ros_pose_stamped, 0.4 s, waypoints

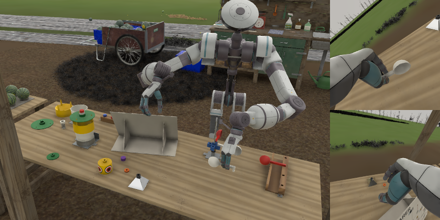R 746 -421 340, 26 26 -93, 70 -71 -1, 50, tips 21 23 153, 30 93 154, 6 93 154. L 857 9 132, -1 0 -100, -98 20 1, 6, tips 21 -46 153, 29 -72 155, 6 -73 154. Base. Camera 2161 -45 1085, -87 -19 -45, -22 98 1
right_pose: {position: {x: 0.7464, y: -0.4210, z: 0.3404}, orientation: {x: -0.910, y: -0.370, z: -0.173, w: 0.075}}
right_gripper: {position: 0.0501}
right_thumb: {thumb_x: 0.0211, thumb_y: 0.0228, thumb_z: 0.1528}
right_index: {index_x: 0.0297, index_y: 0.0932, index_z: 0.1544}
right_middle: {middle_x: 0.0060, middle_y: 0.0934, middle_z: 0.1540}
left_pose: {position: {x: 0.8571, y: 0.0088, z: 0.1317}, orientation: {x: 0.631, y: -0.775, z: -0.006, w: 0.004}}
left_gripper: {position: 0.0060}
left_thumb: {thumb_x: 0.0208, thumb_y: -0.0458, thumb_z: 0.1531}
left_index: {index_x: 0.0285, index_y: -0.0716, index_z: 0.1545}
left_middle: {middle_x: 0.0062, middle_y: -0.0728, middle_z: 0.1541}
base: {forward: 0.0000, left: 0.0000, turn_left: 0.000}

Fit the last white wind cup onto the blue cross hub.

right_pose: {position: {x: 0.7458, y: -0.4207, z: 0.3414}, orientation: {x: -0.909, y: -0.370, z: -0.174, w: 0.075}}
right_gripper: {position: 0.0503}
right_thumb: {thumb_x: 0.0210, thumb_y: 0.0227, thumb_z: 0.1528}
right_index: {index_x: 0.0297, index_y: 0.0935, index_z: 0.1544}
right_middle: {middle_x: 0.0060, middle_y: 0.0938, middle_z: 0.1543}
left_pose: {position: {x: 0.7594, y: -0.0897, z: 0.1733}, orientation: {x: 0.630, y: -0.777, z: -0.005, w: -0.001}}
left_gripper: {position: 0.0000}
left_thumb: {thumb_x: 0.0242, thumb_y: -0.0735, thumb_z: 0.1423}
left_index: {index_x: 0.0287, index_y: -0.0529, index_z: 0.1467}
left_middle: {middle_x: 0.0066, middle_y: -0.0642, middle_z: 0.1505}
